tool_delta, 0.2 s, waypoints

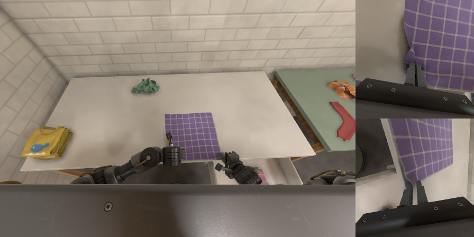R 239 707 215, -13 74 65, -6 -66 75, 12. L -21 708 238, 1 92 39, 100 -1 -1, 3. Base. Head 0 57. Camera 1527, 0 84 54, 100 0 0

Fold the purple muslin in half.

R500499497505500501501 L501500498500500500523 B500500500
